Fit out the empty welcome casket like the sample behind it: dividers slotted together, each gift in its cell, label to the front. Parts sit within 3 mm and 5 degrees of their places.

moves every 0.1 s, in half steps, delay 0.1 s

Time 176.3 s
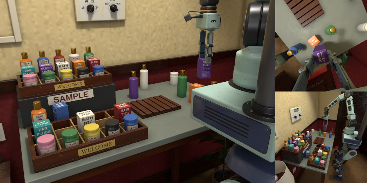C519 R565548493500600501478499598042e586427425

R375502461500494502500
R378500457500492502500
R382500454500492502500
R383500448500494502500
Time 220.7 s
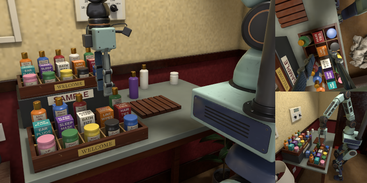C519 R474555426501600501548500412048e541430413

R538498596503488492490
R545500615505486490500
R544502619507486491500
R538502620507486491500e505516545
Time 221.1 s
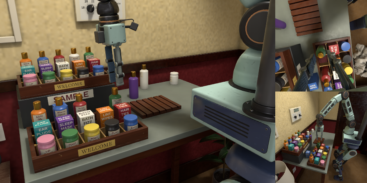C519 R483554449507600505557500418038e543431420

R536500624507484491500
R529500626507484491500
R522500623509486493500
R515500626509486493500
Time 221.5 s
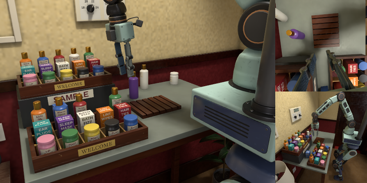C519 R490554477512599510566500425038e542436430

R511500628509486491500
R507500627509486491500
R501500627509484493500e487548553
R497500624511486495500e487554553
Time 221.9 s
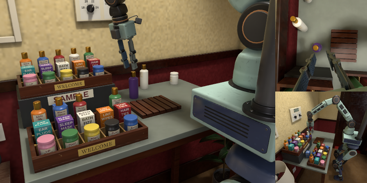C519 R491554505517597517574499433038e539447442

R494502614511488495500
R491506584508490497500
R493510552506494499500
R496508524
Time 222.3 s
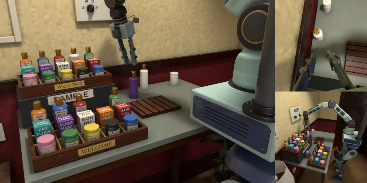C519 R490556524519596523578499438038e535457450

R497502506502498500500
hold
hold
hold
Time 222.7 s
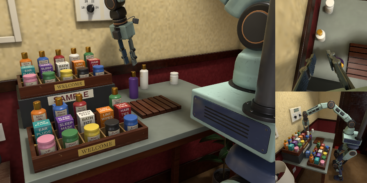C519 R490556525518595523579500439038e535458450

hold
R509500509500490500500
R524500523500476500500
R548500541500456500500
R565500557500440500500
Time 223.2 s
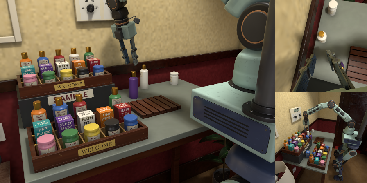C519 R494556528515595526586500450038e541455452

R563500557498440500500
R551502547498450500500
R531518529500468500500
R515536514500484500500e520512518
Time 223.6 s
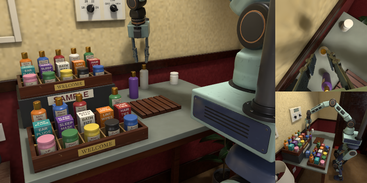C519 R506557540504596529599500488038e553454457

R502542502e505516515
R502536500500500500479e497514510
R498520500
hold
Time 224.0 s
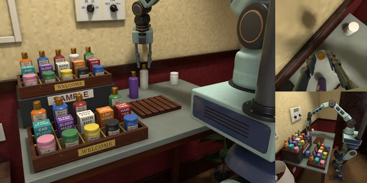C519 R507565540502596529600500492036e553457459

hold
hold
hold
R500500500500500500495
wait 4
R500478500
